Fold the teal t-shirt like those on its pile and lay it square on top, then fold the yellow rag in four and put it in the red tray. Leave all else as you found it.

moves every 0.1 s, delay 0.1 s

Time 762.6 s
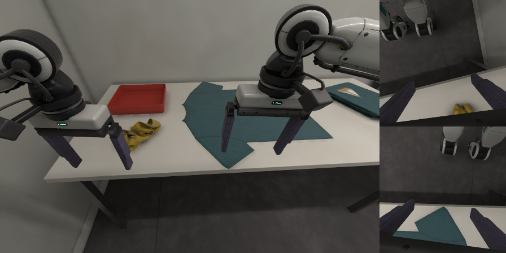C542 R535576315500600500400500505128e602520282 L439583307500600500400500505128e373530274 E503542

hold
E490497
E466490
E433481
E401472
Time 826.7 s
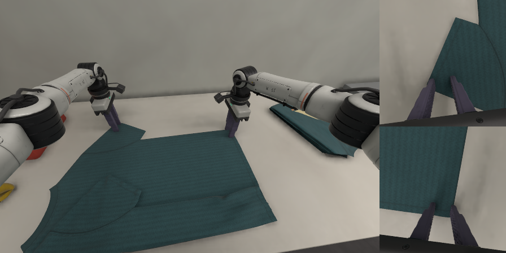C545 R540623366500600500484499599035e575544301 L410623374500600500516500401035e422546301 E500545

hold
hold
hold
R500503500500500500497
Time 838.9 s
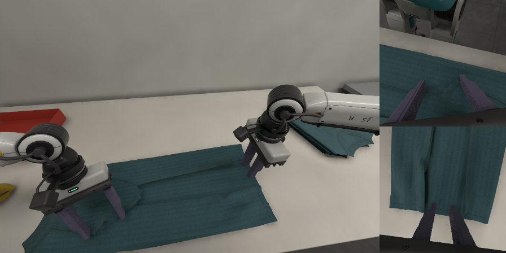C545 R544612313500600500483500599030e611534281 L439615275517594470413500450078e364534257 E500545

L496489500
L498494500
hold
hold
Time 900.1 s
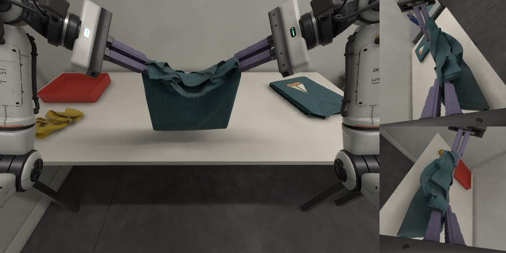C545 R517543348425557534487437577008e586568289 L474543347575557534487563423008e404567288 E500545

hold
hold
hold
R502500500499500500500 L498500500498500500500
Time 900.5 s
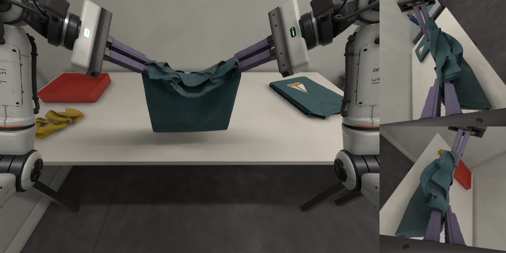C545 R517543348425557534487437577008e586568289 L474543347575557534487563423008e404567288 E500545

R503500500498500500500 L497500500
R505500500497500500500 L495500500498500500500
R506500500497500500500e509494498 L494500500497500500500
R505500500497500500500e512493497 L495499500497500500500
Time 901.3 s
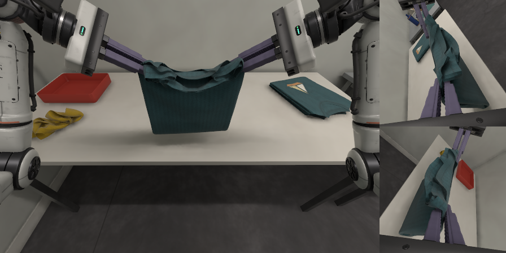C545 R519543348425558531487441580008e590565289 L472543348575558530487558420008e403566289 E500545

hold
hold
hold
B500500499
B500500494
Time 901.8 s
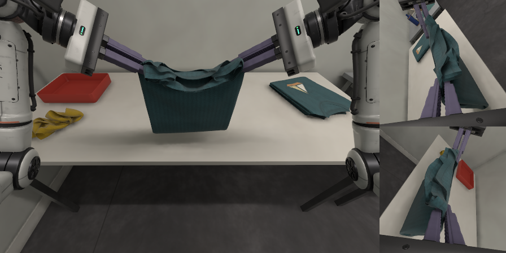C545 R519543348425558531487441580008e590565289 L472543348575558530487558420008e403566289 E500545

B500500487
B500500481
B500500475
B500500468
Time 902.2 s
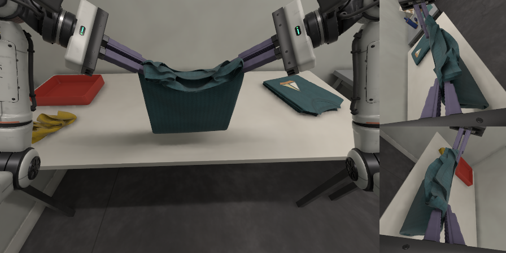C545 R519543348425558531487441580008e590565289 L472543348575558530487558420008e403566289 E500545

R502500500 B500500462
R502500500499501500500 L501500500 B500500456
B500500451
B500500446
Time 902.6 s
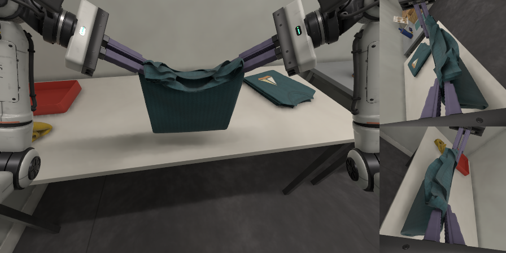C545 R520543348425558531488441580008e590565288 L472543348575558530487558420008e403566289 E500545

B500500441
B500500436
B500500432
R502499500 B500500428
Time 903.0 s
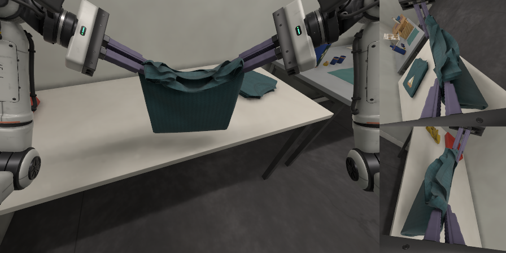C545 R520543348425558531488442580008e590565288 L472543348575558530487558420008e403566289 E500545

B500500425
B500500422
R500500499 B500500420
L500499499 B500500419
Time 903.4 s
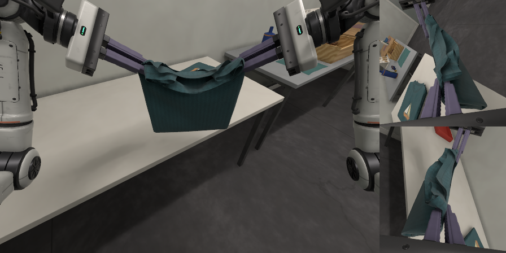C545 R520543348425558531488442580008e590565288 L472543348575558530487558420008e403566289 E500545

B500500418
R501500500 B500500416
L500500500 B500500416
B500500416
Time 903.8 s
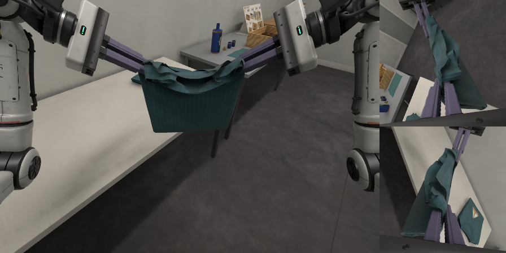C545 R520543348425558531488442580008e591565288 L472543348575558530487558420008e403566289 E500545

B500500417
B500500419
B500500421
R500499500500500499500 B500500423
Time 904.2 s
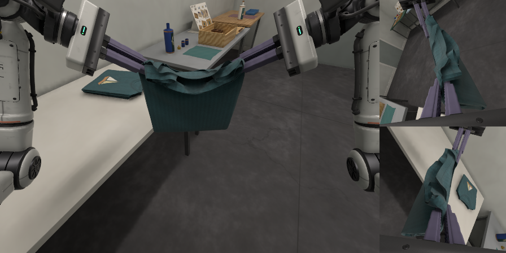C545 R520543348425558531488442580008e591565288 L472543348575558530487558419008e403566289 E500545

B500500425
R500500500 B500500429
R500500500 B500500433
B500500437
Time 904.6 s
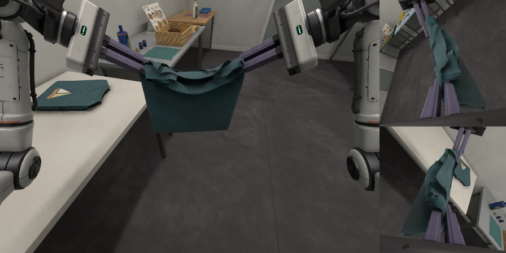C545 R520543348425559531487442580008e590565289 L472543348575558530487558419008e403566289 E500545

B500500441
L499500499 B500500446
B500500451
R499500500 B500500457
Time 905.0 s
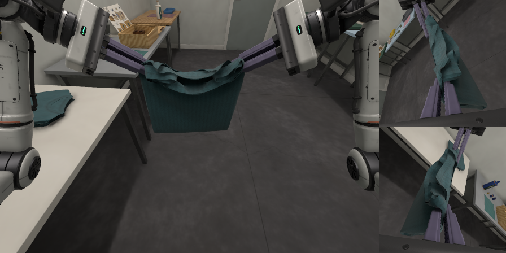C545 R520543348425559531487442580008e590565289 L472543347575558531488558420008e403566289 E500545

L498500500 B500500463
B500500469
B500500475
B500500482
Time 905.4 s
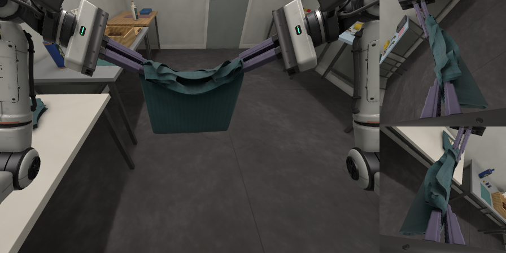C545 R520543348425559531487442580008e590565289 L472543348575558531488558420008e403566289 E500545

R499499500 B500500488
hold
L499499499 B502500499
B507500500
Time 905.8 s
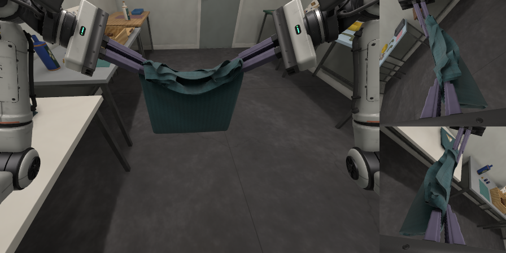C545 R519543348425559531487442580008e590564289 L472543347575558531488558420008e403566289 E500545

B513500500
L500501502500500500500 B520500500
B526500500
B531500500
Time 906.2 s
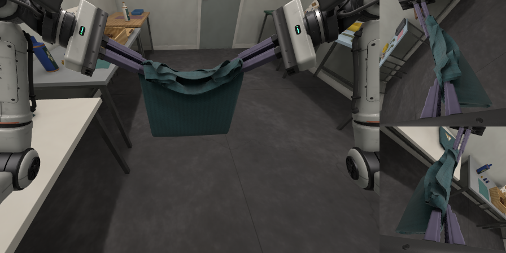C545 R519543348425559531487442580008e590564289 L472543348575558531488558420008e403566289 E500545

B536500500
B541500500
B546500500
B550500500
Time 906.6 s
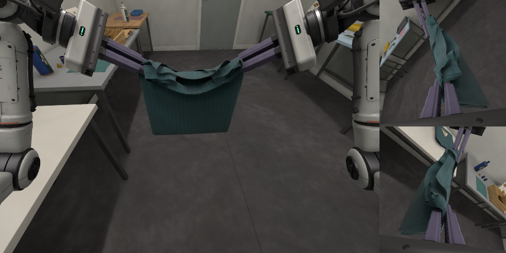C545 R519543348425559531487442580008e590564289 L472543348575558531488558420008e403566289 E500545

B554500500
B558500500
B562500500
B565500500
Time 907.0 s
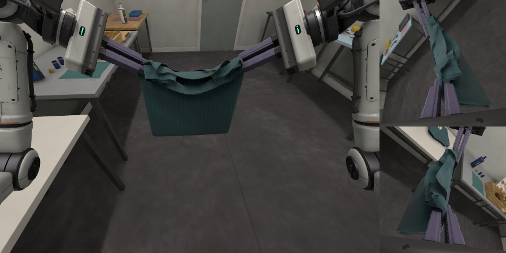C545 R519543348425559531487442580008e590564289 L472543348575558531488558420008e403566289 E500545

B567500500
B569500500
B571500500
B572500500
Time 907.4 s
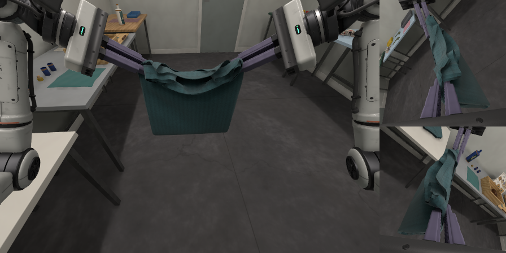C545 R519543348425559531487442580008e590564289 L472543348575558531488558420008e403566289 E500545

B573500500
L499500499 B573500500
B573500500
B572500500
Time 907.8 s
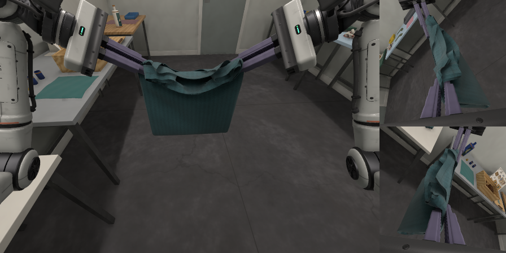C545 R519543348425559531487442580008e590564289 L472543347575558531488558420008e403566288 E500545

B570500500
B568500500
B566500500
B564500500
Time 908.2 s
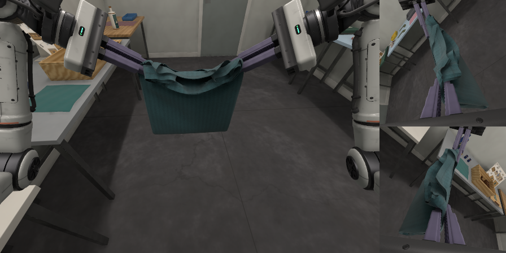C545 R519543348425559531487442580008e590564289 L471543347575558531488558420008e403566288 E500545

B560500500
B557500500
B553500500
B548500500
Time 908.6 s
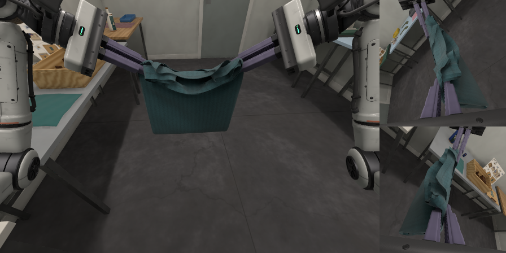C545 R519543348425559531487442580008e590564289 L471543347575558531488558420008e403566288 E500545

B543500500
B539500500
B534500500
B528500500
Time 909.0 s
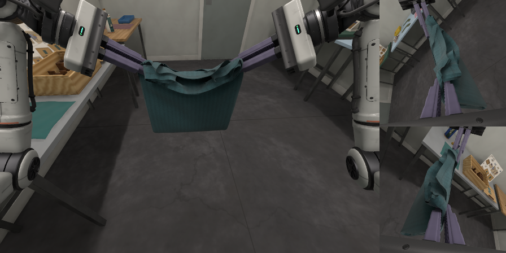C545 R519543348425559531487442580008e590564289 L471543347575558531488558420008e403566288 E500545

B522500500
B517500500
B511500500
hold
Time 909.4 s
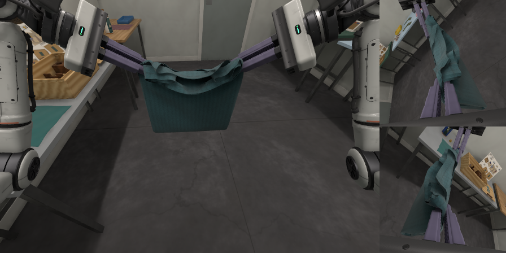C545 R519543348425559531487442580008e590564289 L471543347575558531488558420008e403566288 E500545

B501500502
B500500507
B500500513
B500500519
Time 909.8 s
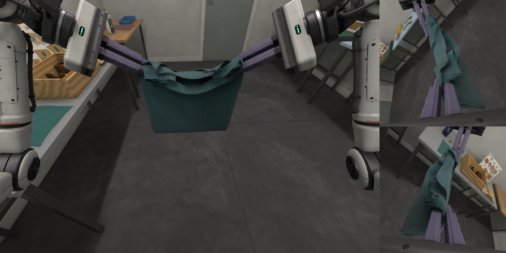C545 R519543348425559531487442580008e590564289 L471543347575558531488558420008e403566288 E500545

B500500524
R500500500 B500500530
L499500500 B500500536
R499500500 B501500541
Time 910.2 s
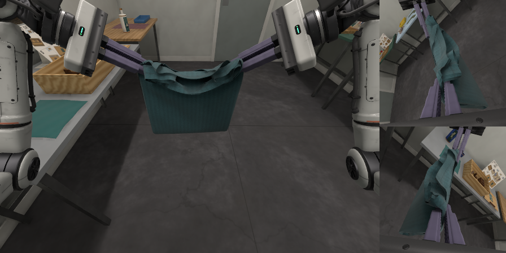C545 R519543348425559531487442580008e590564289 L471543347575558531488558420008e403566288 E500545

B501500545
L499500500 B500500550
B499500555
B500500560
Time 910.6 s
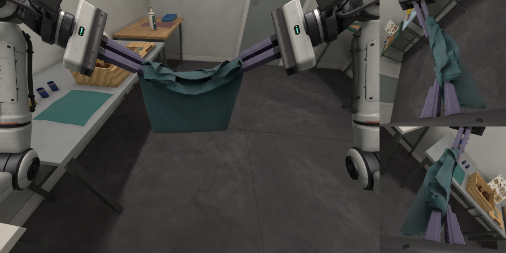C545 R519543348425559531487442580008e590564289 L471543347575558531488558420008e403566288 E500545

B500500564
R500500501 B500500567
B500500570
L499499499500499501500 B500500574
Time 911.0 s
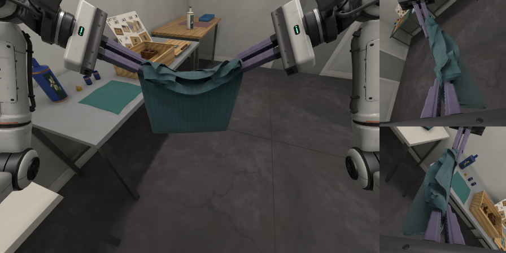C545 R519543348425559531487442580008e590564289 L471543347575558531488558420008e403566288 E500545

B500500577
B500500579
B500500581
B500500582
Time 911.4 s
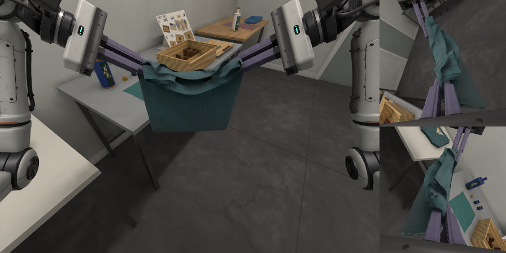C545 R519543348425559531487442580008e590564289 L471543347575559531488558420008e403566288 E500545

L499500500 B500500583
R500500499 B500500584
B500500585
B500500585
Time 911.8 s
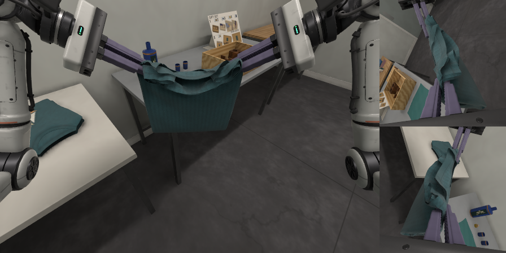C545 R519543348425559531487442580008e590565289 L471543347575559531488558420008e403566288 E500545

B500500584
B500500583
B500500582
B500500581
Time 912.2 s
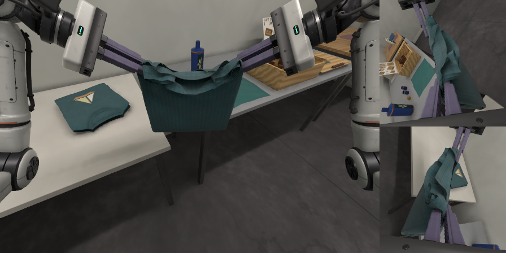C545 R519543348425559531487442580008e590565289 L471543347575559531488558420008e403566288 E500545

B500500579
B500500576
B500500573
B500500570
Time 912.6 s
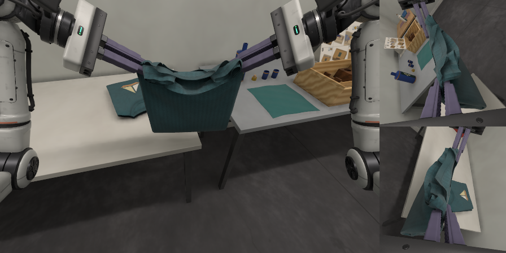C545 R519543348425559531487442580008e590565289 L471543347575559531488558420008e403566288 E500545

B500500567
B500500563
B500500559
L501500500 B500500555
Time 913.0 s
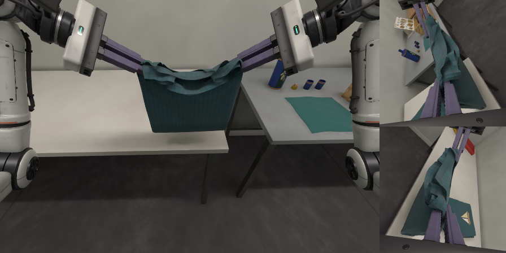C545 R519543348425559531488442580008e590565289 L471543347575559531488558420008e403566288 E500545

B500500550
R501500500 B500500545
B500500540
R502499500 B500500535
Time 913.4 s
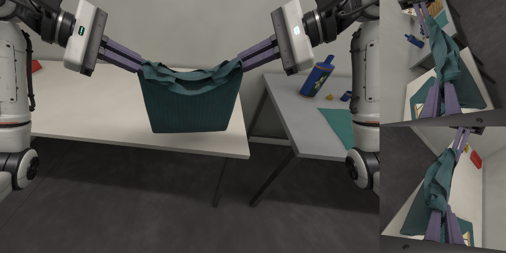C545 R519543348425559531488442580008e590565289 L471543347575559531488558420008e403566288 E500545

B500500529
B500500524
L501499500500500500500 B500500518
R501500499 B500500512
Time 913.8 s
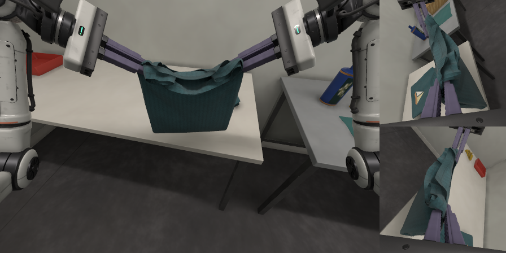C545 R519543348425559531488442580008e590564289 L471543347575559531487558420008e403566288 E500545

L501500500 B500500506
hold
R501500500
hold
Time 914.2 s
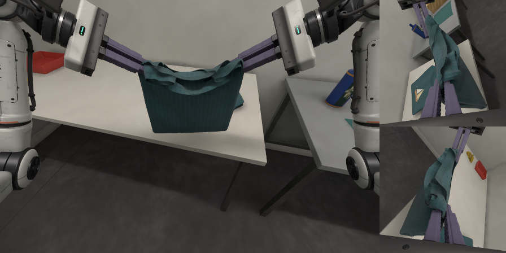C545 R519543348425559531488442580008e590565289 L472543347575559531487558420008e403566289 E500545

hold
R500500500500500500500
hold
hold
R500500500500500500500 L500500500
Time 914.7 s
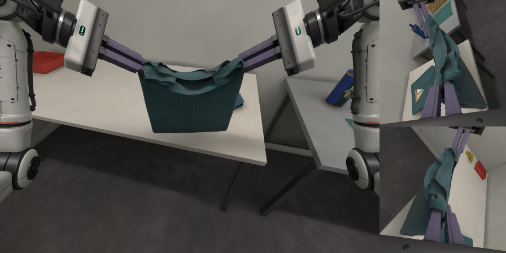C545 R519543348425558531488442580008e590565289 L472543347575559531487558420008e403566289 E500545

hold
B500500499
B500500489
B500500472
R502500500 L501500500 B500500456
